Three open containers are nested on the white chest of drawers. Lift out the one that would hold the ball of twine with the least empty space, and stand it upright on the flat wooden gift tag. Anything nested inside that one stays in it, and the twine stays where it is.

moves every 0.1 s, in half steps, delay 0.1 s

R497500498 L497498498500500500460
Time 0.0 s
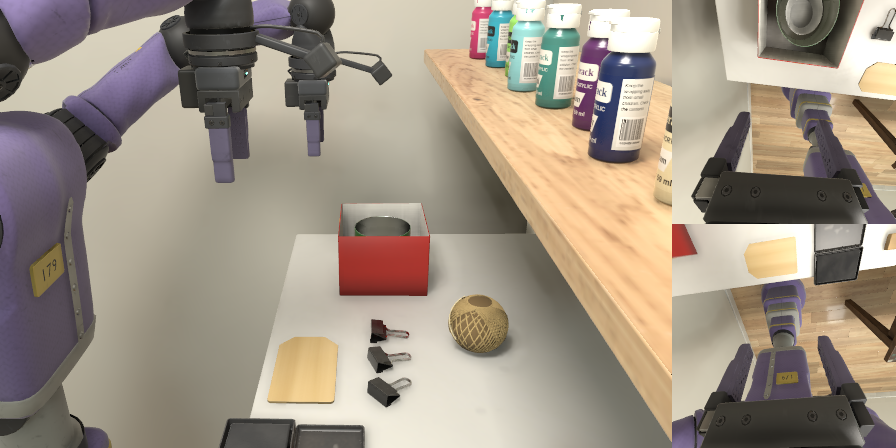C524 R475546394500600499496499400068e438510352 L493561464500600500496500400068e442525485

R496500486 L505506491500508500460
R496498472 L517520482500522500460
R496498456 L524528475500532500467
R495500446 L526530476501534498500
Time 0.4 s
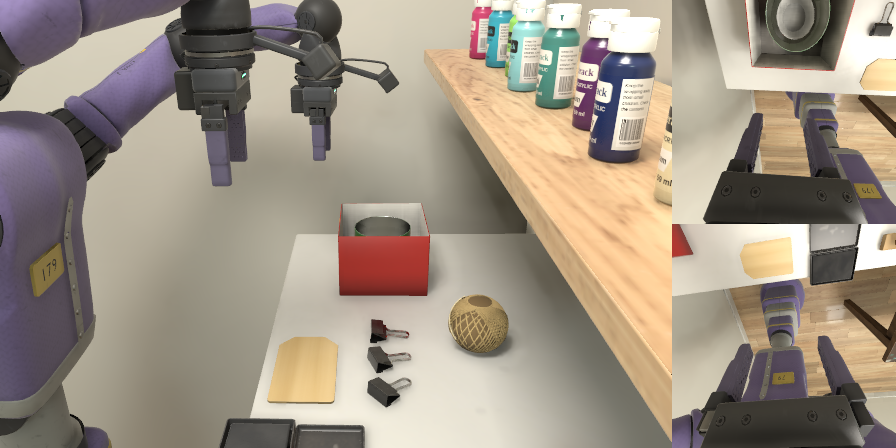C524 R475546390500600499496499400068e438510350 L496564462499600500484500401035e444525483

R495500441 L527532479501534498500
R494500439 L525532478500536500500
R494500436e485510463 L525532478500536500500
R495498434e483510466 L524534479499534497500
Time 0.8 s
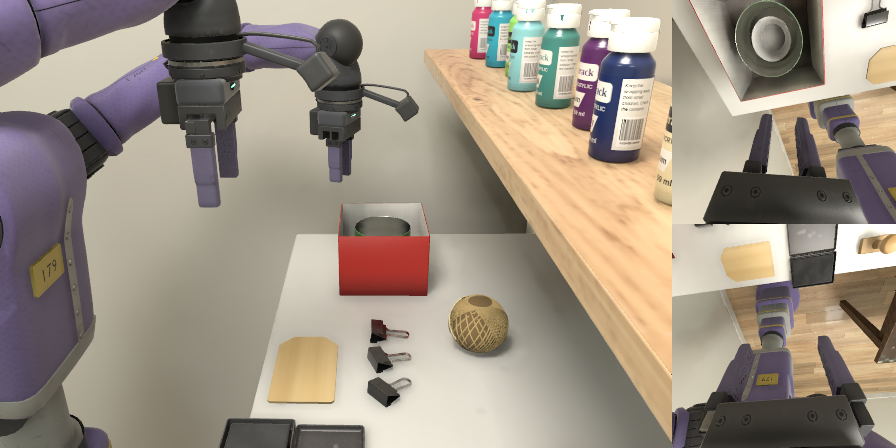C524 R474546377500600500496500400068e435512340 L503571457499600500458500409024e450529479

R495498437 L523536481499534497500
R494500443 L523536481500534500500
R496500449 L520536482500532500500
R496498456 L516536484501532498500
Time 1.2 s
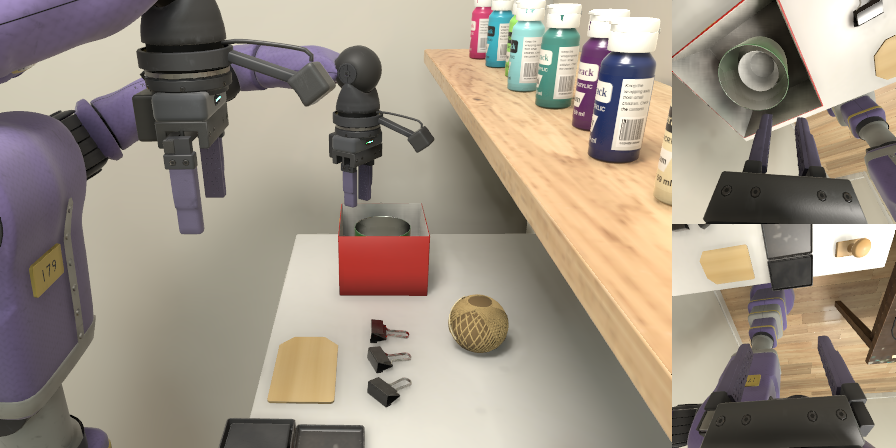C524 R474546363500600500496500400068e430515332 L509580452499600500436499423024e456534474

R496498472 L510526492501522498500
hold
R496498500 L497500501498502499500
hold
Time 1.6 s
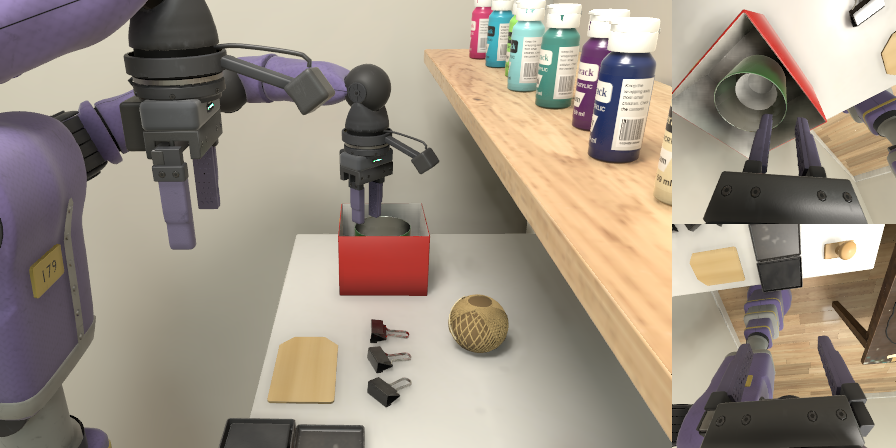C524 R473546358500600500496500400068e429517329 L511584450500600500426500432024e458537471

hold
R497500501
hold
L493498500
R495498501 L490498501
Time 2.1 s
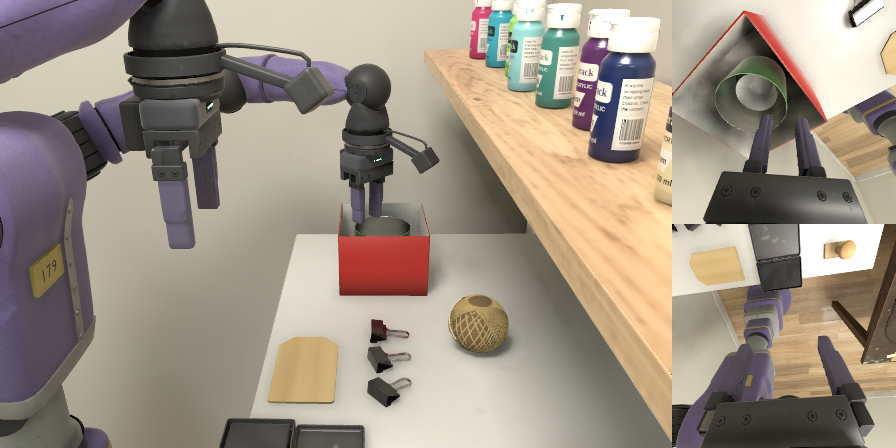C524 R473546358500600499496499400068e429517329 L511584450500600500426500433024e458537471

hold
hold
hold
L495518501
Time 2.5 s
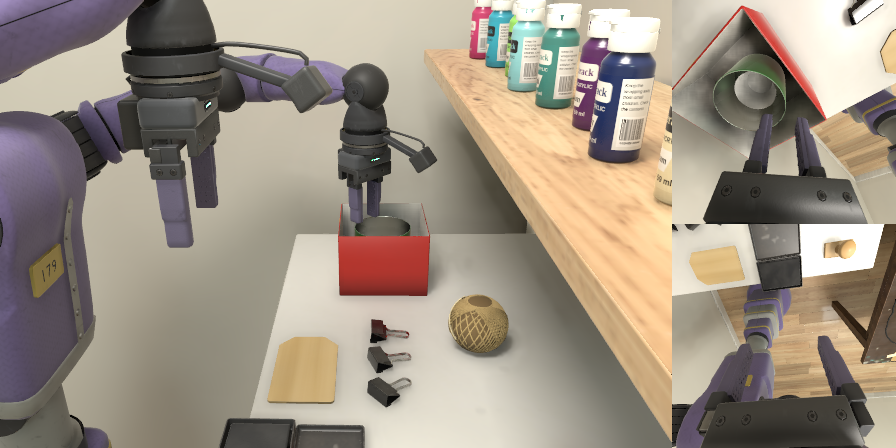C524 R473546358500600499496499400068e428517329 L511584450500600500426500432024e458537472

L496540502e508514495
L496548502
L495546501
L495540501
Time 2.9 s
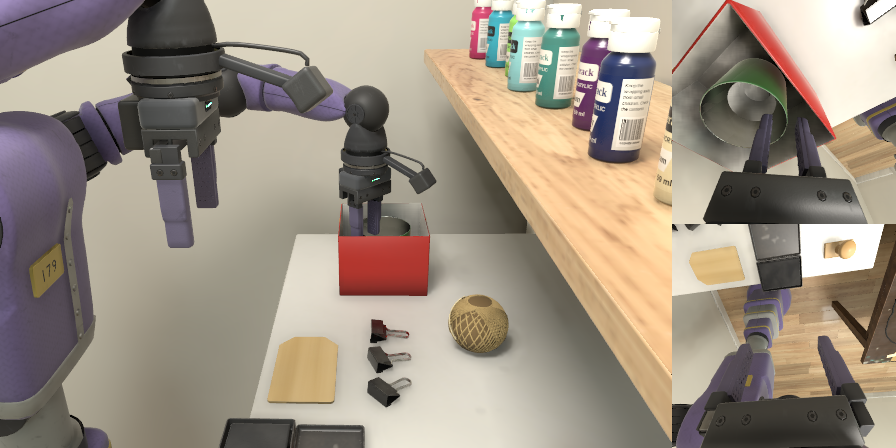C524 R473546358500600499496499400068e428517329 L511593451500600500426500433024e458539472

L496528502
L496514500
hold
R496500500
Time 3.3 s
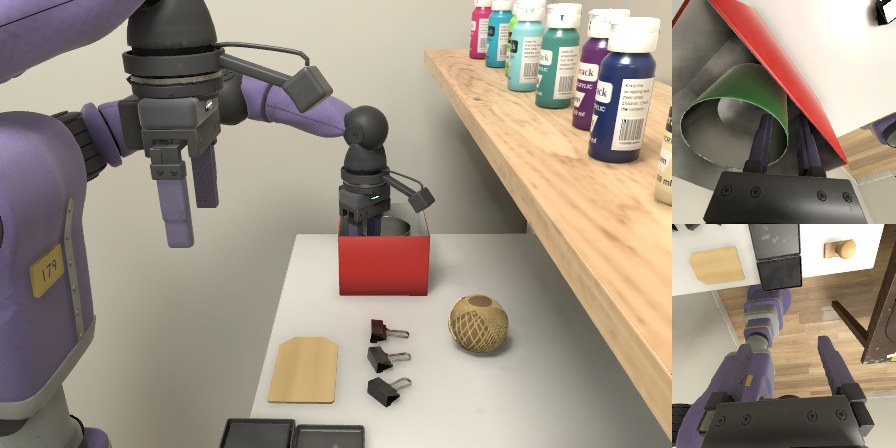C524 R473546358500600499496499400068e428517329 L511598451500600500426500432024e459542473

hold
L496498500501500498476
hold
L497500501500500500500
hold
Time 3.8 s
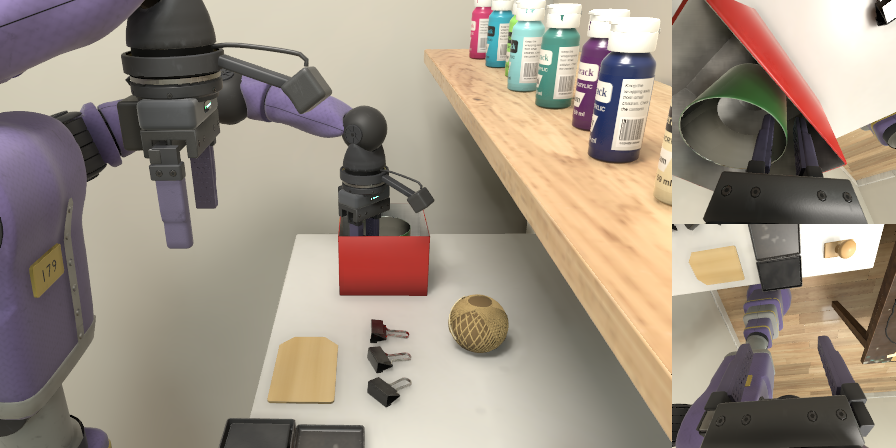C524 R473546358500600499496499400068e428517329 L511598451500600500426500432012e459542473

hold
hold
L495496501
L495482501
L496462500
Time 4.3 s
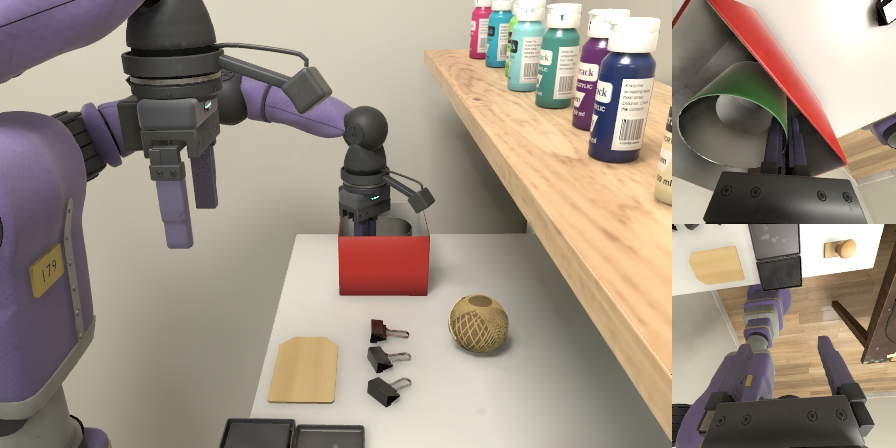C524 R473546358500600499496499400068e428517329 L511598451500600500426500432003e459542473

L496444500
L496434500
L496428500
L496426500
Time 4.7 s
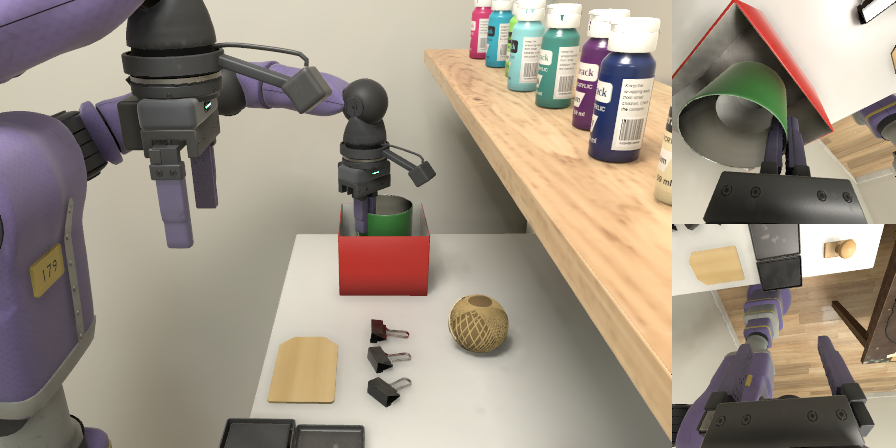C524 R473546358500600499496499400068e428517329 L511587451500600500426500432003e458538472

L496432500e503472472
L496446500
L496468500
hold
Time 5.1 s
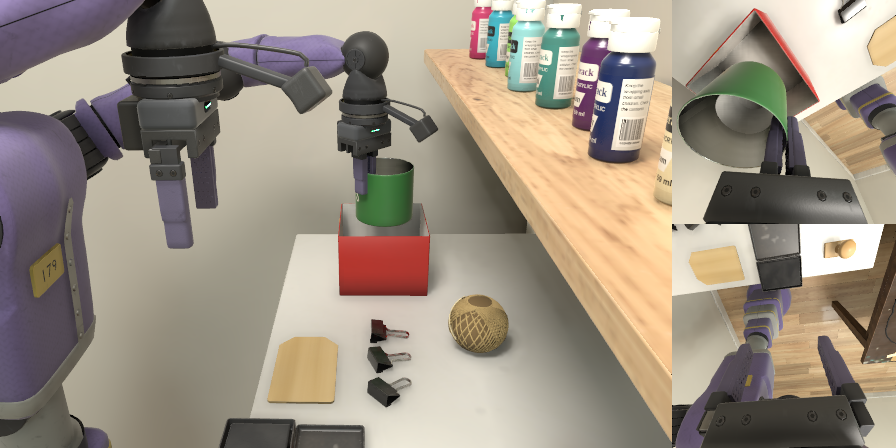C524 R473546358500600499496499400068e428517329 L511573451500600500426500432003e457532469

hold
hold
hold
L487498483
L477498463
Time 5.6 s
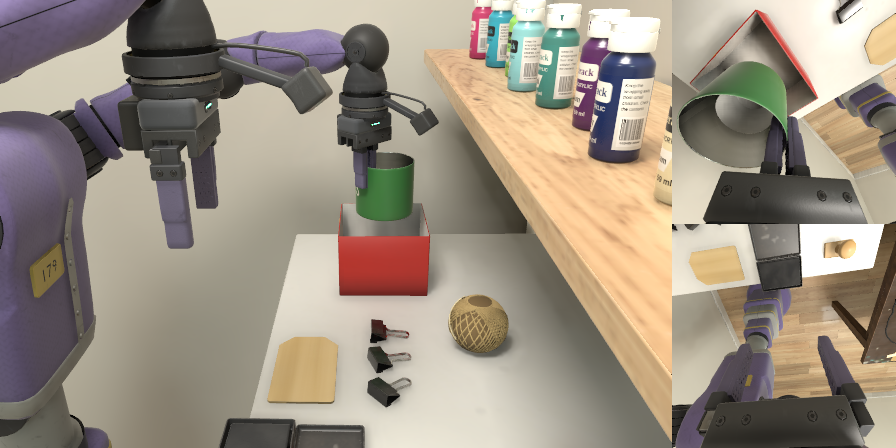C524 R473546358500600499496499400068e428517329 L511572451500600500426500432003e457532468

L468498444
L461498428
L455500415
L451502406e504484465
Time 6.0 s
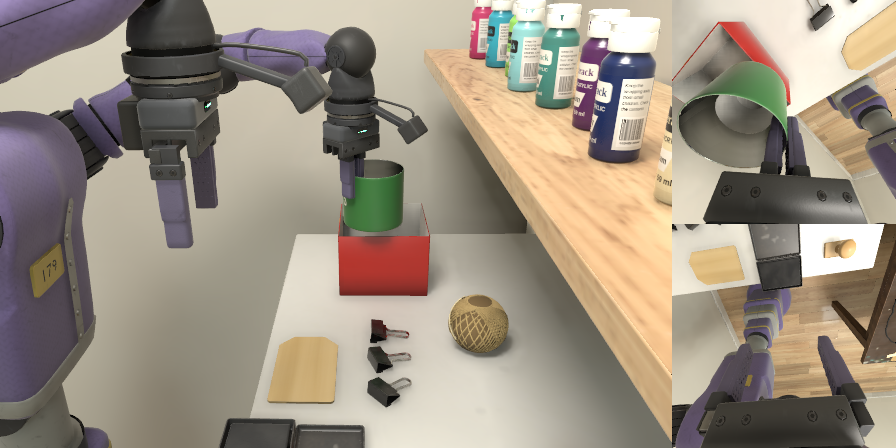C524 R473546358500600499496499400068e428517329 L505572439500600500426500432003e456529468

L450506403e507486457
L449510405e509492454
L451516406e510498448
L453526410e510502443
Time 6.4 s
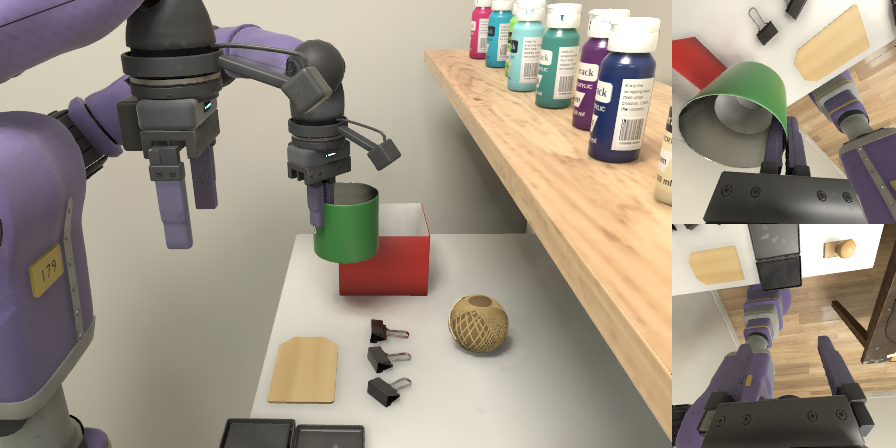C524 R473546358500600499496499400068e428517329 L494573418500600501426501432003e457526460

L455540415
L457550423
L466558440
L474562457
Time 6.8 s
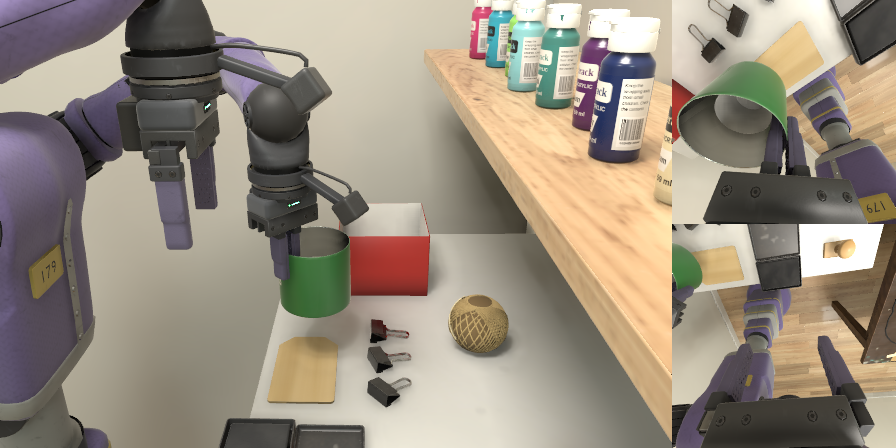C524 R473546358500600499496499400068e428517329 L485582399500600501426500432003e459527448

L483558474
L489550487e508522479
L493538496
L496524500
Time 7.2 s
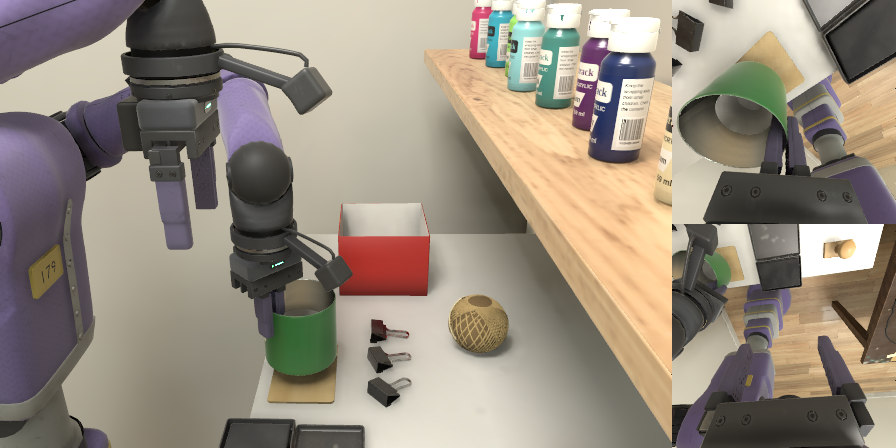C524 R473546358500600499496499400068e428517329 L481595392500600500426500432003e461533442

L496510502
L498502503
hold
hold
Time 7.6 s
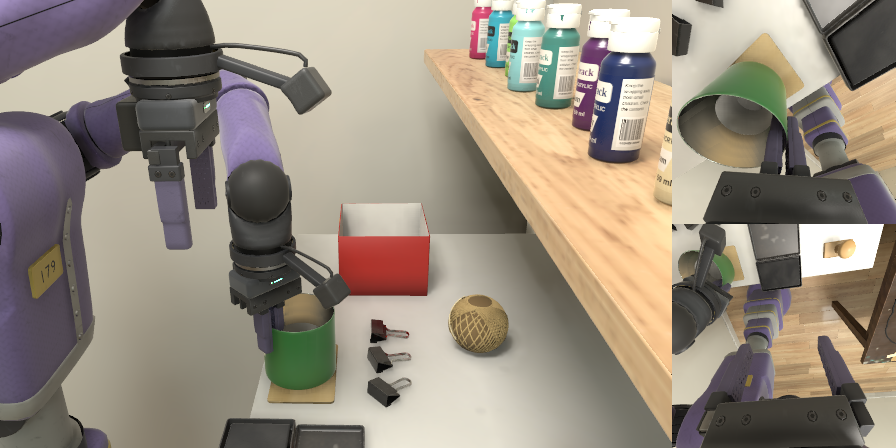C524 R473546358500600499496499400068e428517329 L481599392500600500426500432003e461534442

L498500503500500500540
hold
hold
hold
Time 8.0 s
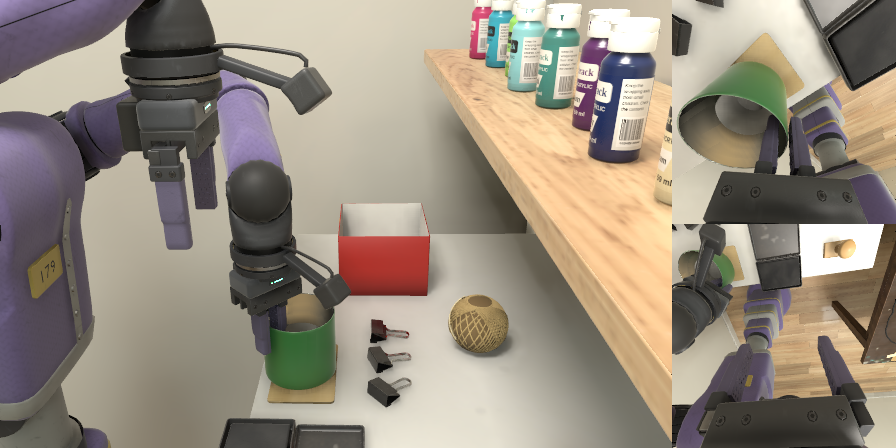C524 R473546358500600499496499400068e429517329 L481599392500600500426500433018e461534442

hold
hold
L496496502
L496474502
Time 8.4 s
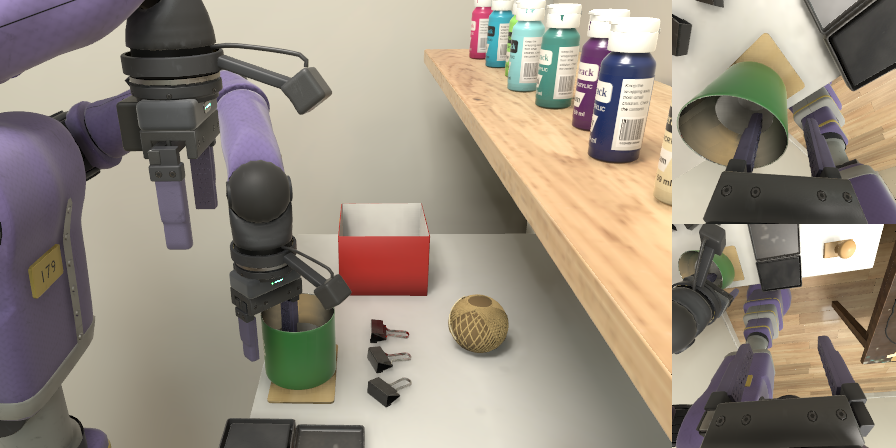C524 R473546358500600499496499400068e428517329 L481599392500600500426500432043e461534442

L498448503
L495428504
L488420509
L472426520e482460519
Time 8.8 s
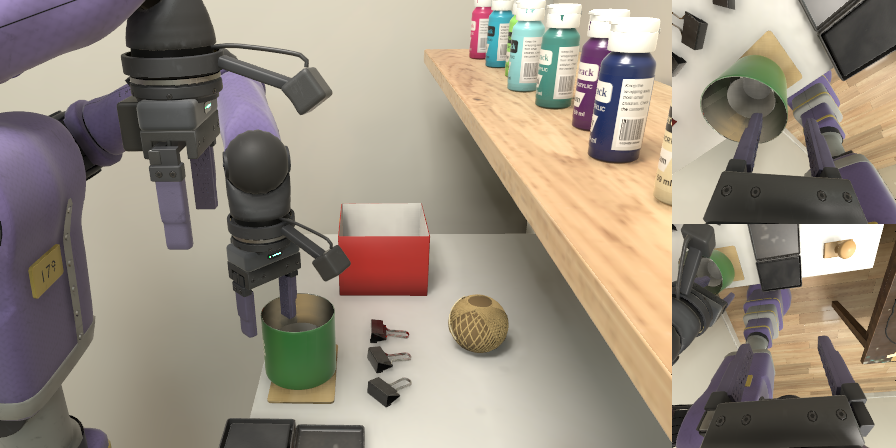C524 R473546358500600499496499400068e428517329 L481589392500600500426500433043e460530443

L459438529e477460531
L456452532
L459466529
L475482518
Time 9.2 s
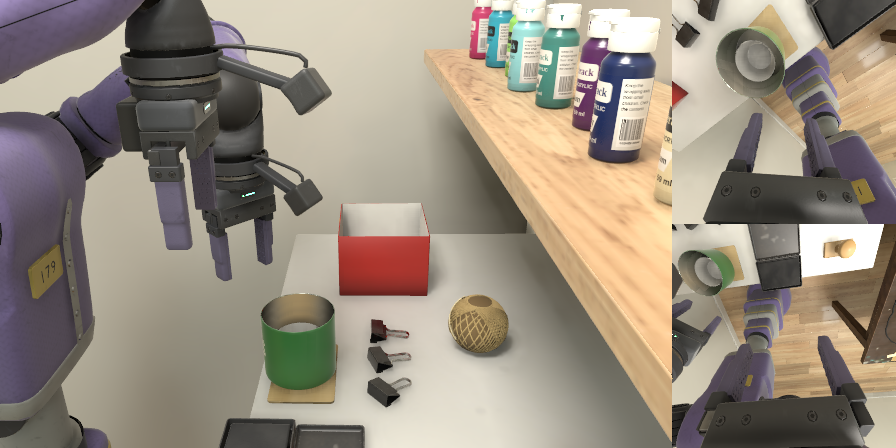C524 R473546358500600499496499400068e429517329 L474575397501600500426500432043e455521450

hold
hold
hold
L495498504
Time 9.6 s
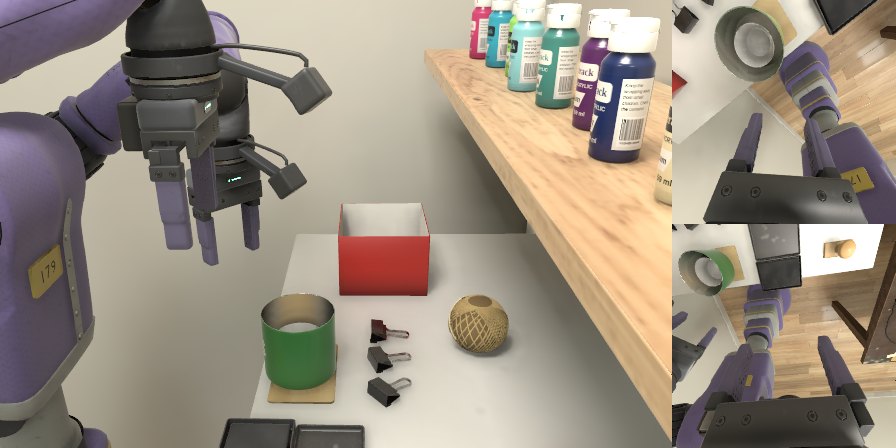C524 R473546358500600500496499400068e429517329 L471573399500600500426500432043e454520452

hold
hold
hold
hold
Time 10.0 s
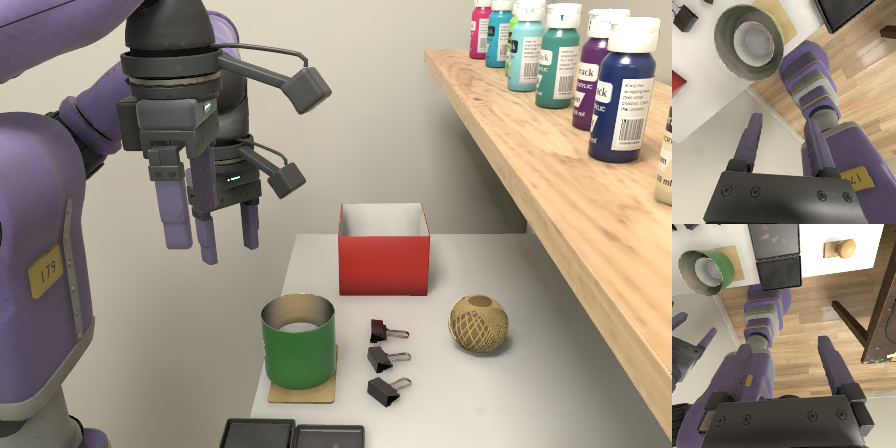C524 R473546358500600499496499400068e429517329 L471572399500600500426500432043e454520453

hold
hold
hold
hold
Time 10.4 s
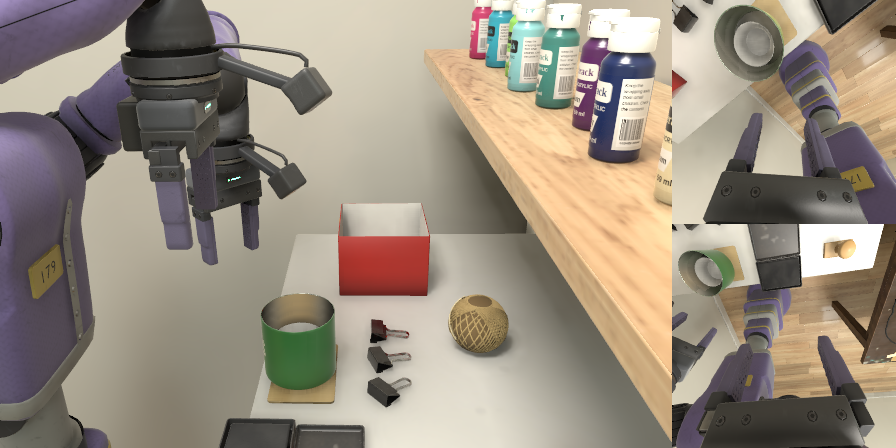C524 R473546358500600499496499400068e429517329 L471573399500600500426500433043e454520452

hold
hold
hold
hold
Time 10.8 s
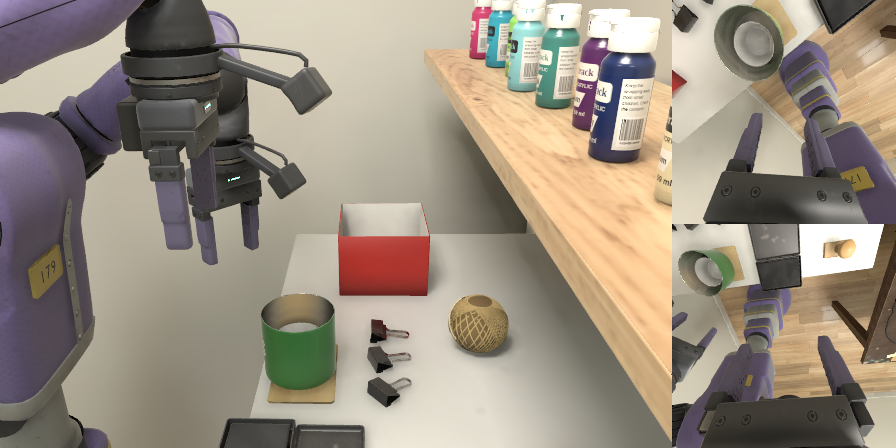C524 R473546358500600499496499400068e429517329 L471572399500600500426500433043e454520452

done
